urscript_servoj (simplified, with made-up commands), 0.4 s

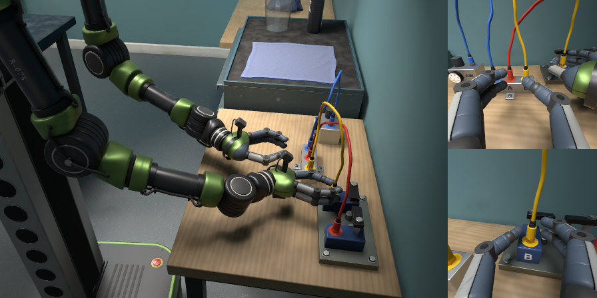R joints -3 7 65 100 -38 -24, 698 -127 73, 100 1 -6, 2 -99 15, 27, tips 0 -6 144, 12 38 147, -12 38 147. L joints -27 -5 80 109 -17 -26, 589 -11 80, 99 -6 -8, -7 -99 -13, 23, tips 0 8 145, 12 -33 146, -12 -32 147. Torso joints 746. Base. Camera 491 -807 688, -5 79 -61, 100 6 -1
right: servoj([-0.0540, 0.1182, 1.1347, 1.7540, -0.6611, -0.4226])
right: rq_move(200)
right: set_thumb([0.000, -0.006, 0.144])
right: set_index([0.012, 0.038, 0.147])
right: set_middle([-0.012, 0.038, 0.147])
left: servoj([-0.4725, -0.0893, 1.4031, 1.9100, -0.3047, -0.4512])
left: rq_move(208)
left: set_thumb([0.000, 0.008, 0.145])
left: set_index([0.012, -0.033, 0.146])
left: set_middle([-0.012, -0.032, 0.147])
set_torso([0.746])
set_base([0.000, 0.000, 0.0000])

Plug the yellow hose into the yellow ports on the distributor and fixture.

right: servoj([-0.0310, -0.0217, 1.3288, 1.6870, -0.6982, -0.3519])
right: rq_move(96)
right: set_thumb([0.000, -0.049, 0.146])
right: set_index([0.012, 0.048, 0.147])
right: set_middle([-0.012, 0.048, 0.147])
left: servoj([-0.4732, -0.0905, 1.4046, 1.9110, -0.3040, -0.4523])
left: rq_move(105)
left: set_thumb([0.000, 0.047, 0.146])
left: set_index([0.012, -0.047, 0.146])
left: set_middle([-0.012, -0.046, 0.147])
